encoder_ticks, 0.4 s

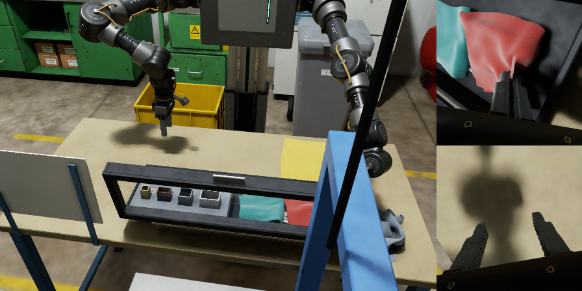R joints 88 39 -125 127 -60 -25 83, 375 -275 94, 5 0 -100, 100 -2 5, 60. L joints 73 17 -132 19 -29 63 -51, 669 296 60, -1 -53 -85, 1 85 -53, 3. Torso joints 895. Base. Camera 1513 84 884, -80 -11 -60, -14 99 0
3051,2497,623,3489,1368,1763,2988,60,2879,2239,541,2269,1723,2770,1470,3,895,0,0,2048

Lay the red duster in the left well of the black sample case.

3051,2497,623,3489,1368,1763,2988,60,2830,2219,484,2184,1863,2827,1580,0,895,0,0,2048
